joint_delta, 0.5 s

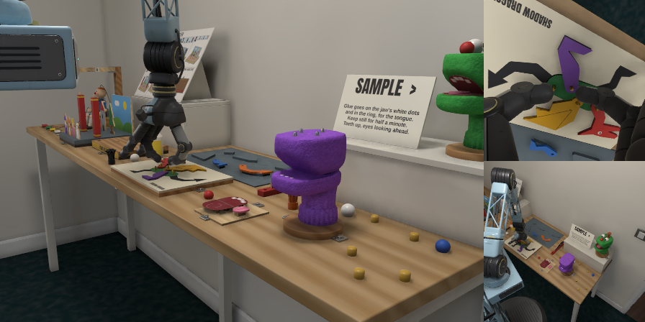R joints -48 47 5 123 -4 9 -75, 369 414 48, -3 4 -100, -63 77 5, 28, tips 0 -26 158, 30 122 160, 0 24 160, -30 119 162. Torso joints 608. Camera 186 -746 313, 32 92 -22, 94 -33 -1

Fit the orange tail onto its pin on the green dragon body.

R531497454454670530660497t500500500i500504497m500498500r500506495
